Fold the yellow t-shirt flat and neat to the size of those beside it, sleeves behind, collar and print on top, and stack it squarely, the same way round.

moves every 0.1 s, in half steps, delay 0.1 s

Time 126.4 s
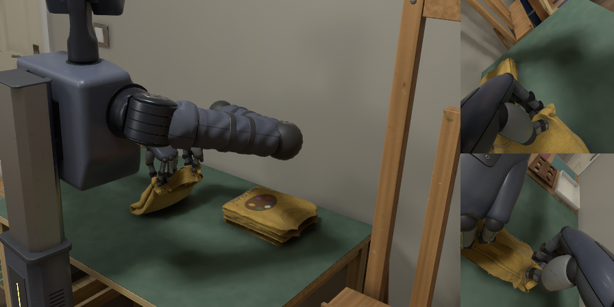C522 R480675667500600500428500569004t518536625i521556627m501553626r487548622l472549610e538622583 L458674639499600500418499557006t515471624i522451625m504451626r487453622l473451609e379650700

R513468517 L511464516
R515468518 L513464517500498500500
R517468518 L515464518
R520466521 L517464518
R522464522500498500500 L520460521
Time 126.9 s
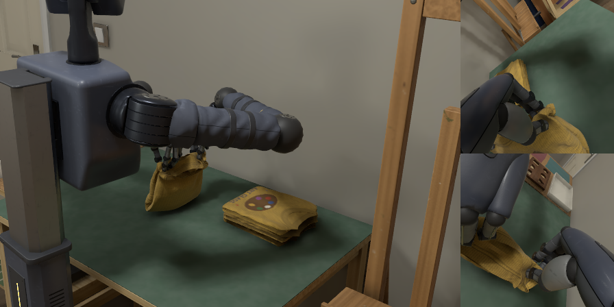C522 R485666672500600500427500569004t518536625i521556627m501553626r487548622l472549610e538618586 L462664644499600500417499556006t514471624i522451625m504451626r487453622l473451609e384645704

R525464521 L524460523
R528466524 L526462523
R532468525500500500500e498480512 L528462524
R532470523e498478512 L530464523
R533472521 L533468521
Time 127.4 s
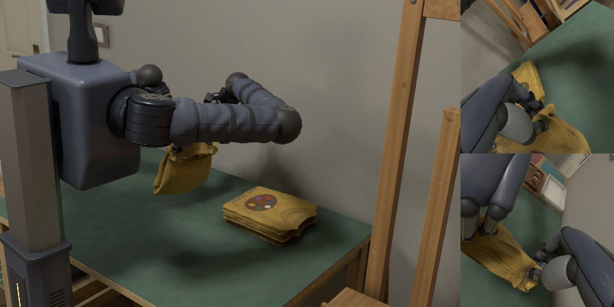C522 R492657678500600500427500568003t518536625i521556627m501553626r487548622l472549610e538613589 L469655650499600500417499557006t514471624i522451625m504451626r487453622l473451609e391639707

R534478520500498500500 L533470521
R534482518 L533474521
R537484516 L534480520
R540486513 L537484516
R543488510 L542486512
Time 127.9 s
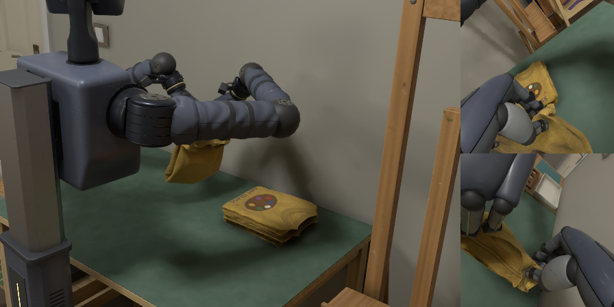C522 R502652683499600500426500567003t518536625i521556627m501553626r487548622l472549610e537611592 L479648656499600500417499556006t514471624i522451625m504451626r487453622l473451609e399635707

R547490505 L546486507
R548492501 L547488503
R545494498 L547492499
R540494494 L544494495501500498500
R535498490 L539494492
